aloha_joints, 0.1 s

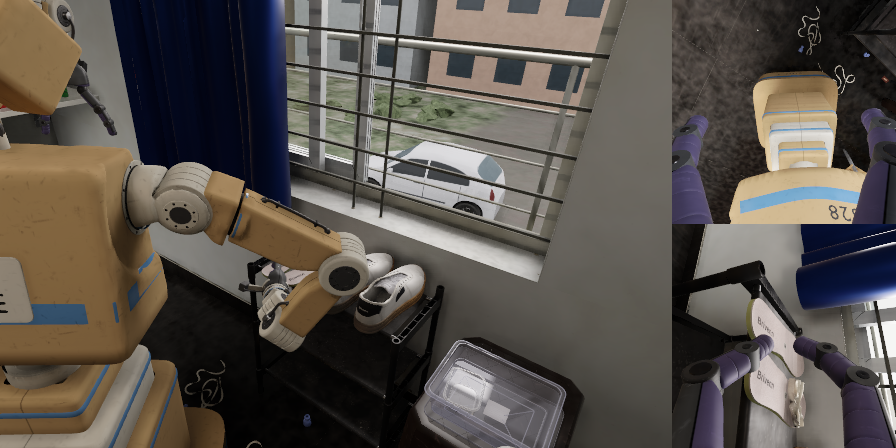R joints 16 67 -94 110 73 -7 63, 369 -378 588, 96 14 -24, 27 -23 94, 16, tips 0 -17 146, 0 16 146. L joints 166 -13 -141 72 -32 81 -81, 405 55 962, 0 0 -100, 0 -100 0, 126, tips 0 75 146, 0 -74 147. Torso joints 248. Base. Camera -588 -486 1268, 87 -5 -48, -4 -100 3
[2.890, -0.227, -2.464, 1.254, -0.553, 1.413, -1.415, 1.00, 0.000, 0.075, 0.146, 0.000, -0.074, 0.147, 0.273, 1.175, -1.638, 1.922, 1.273, -0.117, 1.104, 0.13, 0.000, -0.017, 0.146, 0.000, 0.016, 0.146, 0.248, 0.000, 0.000, 0.000]

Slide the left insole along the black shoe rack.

[2.890, -0.228, -2.465, 1.253, -0.553, 1.413, -1.414, 1.00, 0.000, 0.075, 0.146, 0.000, -0.074, 0.147, 0.157, 0.988, -1.525, 1.673, 1.364, 0.042, 1.076, 0.13, 0.000, -0.017, 0.146, 0.000, 0.016, 0.147, 0.249, 0.000, 0.000, 0.000]
